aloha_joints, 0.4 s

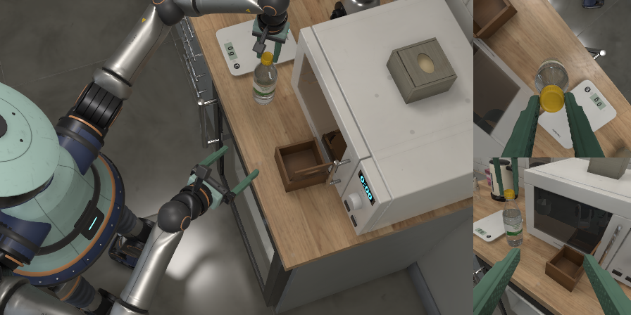R joints 92 3 -73 92 -106 44 20, 413 247 1199, 22 88 -42, 97 -24 1, 80. L joints 156 77 -132 76 -83 116 -86, 346 557 1161, -1 0 -100, -99 -15 1, 31. Torso joints 368. Camera 629 -235 2507, -16 35 -92, 90 43 1
[2.726, 1.341, -2.301, 1.320, -1.453, 2.028, -1.502, 0.38, 1.608, 0.050, -1.277, 1.614, -1.851, 0.762, 0.344, 1.00, 0.368]

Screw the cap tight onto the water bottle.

[2.671, 1.125, -2.247, 1.344, -1.234, 2.012, -1.097, 0.00, 1.608, 0.051, -1.278, 1.616, -1.853, 0.762, 0.345, 1.00, 0.368]
